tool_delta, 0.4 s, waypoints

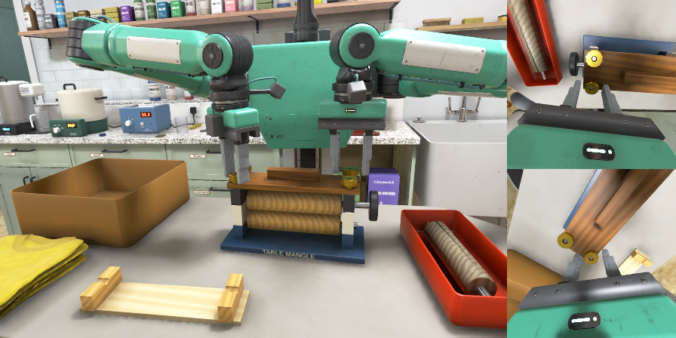R -42 189 611, 1 100 1, 53 0 -85, 41. L 169 186 608, 0 100 0, -93 0 38, 41. Base. Camera 334, -1 29 96, 100 5 0

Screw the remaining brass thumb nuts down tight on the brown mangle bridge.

R500499468500500500521 L500500468500500500521 B500500500
